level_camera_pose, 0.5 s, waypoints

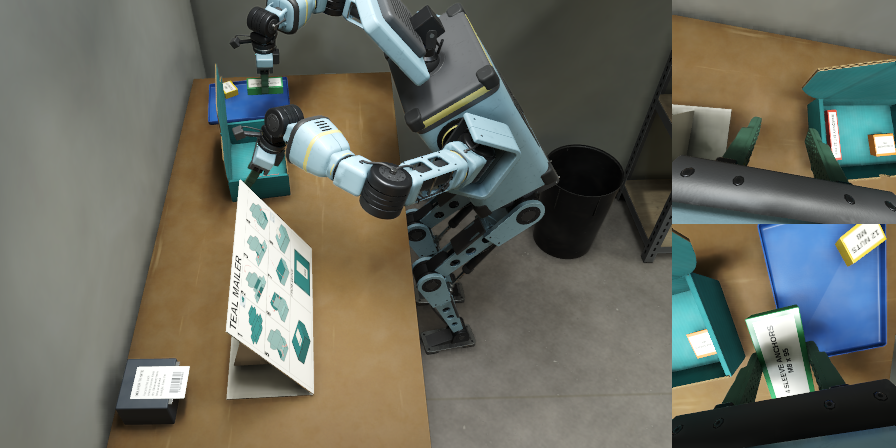R -262 1189 1685, -10 100 -1, -12 0 99, 54. L -260 1146 1233, -50 86 6, 10 -1 100, 56. Base. Camera 1323, -3 74 68, 100 4 0
R434797671490600499488500599054 L435786558450586506510499600056 B500500500

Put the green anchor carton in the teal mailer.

R431797622485599498487500599051
